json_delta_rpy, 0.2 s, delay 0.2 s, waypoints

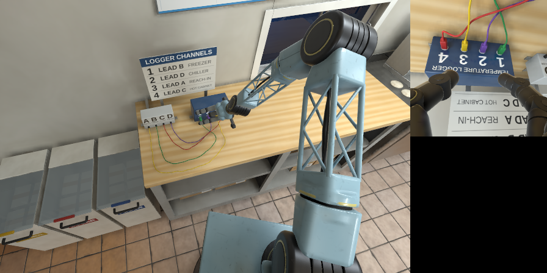R 799 273 174, 51 37 -78, -55 84 4, 59, tips 0 -42 176, 30 125 157, 0 40 178, -30 125 157. Camera 11 216 1041, 57 10 -82, 17 -99 0

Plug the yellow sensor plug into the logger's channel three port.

{"arm": {"position": {"x": -9.1, "y": -0.5, "z": 8.7}, "rotation": {"roll": -0.3, "pitch": 0.5, "yaw": 0.1}, "thumb": {"thumb_x": 0.0, "thumb_y": -0.4, "thumb_z": 0.0}, "index": {"index_x": 0.0, "index_y": 0.7, "index_z": -0.6}, "middle": {"middle_x": 0.0, "middle_y": -0.3, "middle_z": 0.2}, "ring": {"ring_x": 0.0, "ring_y": -0.7, "ring_z": 0.4}}}
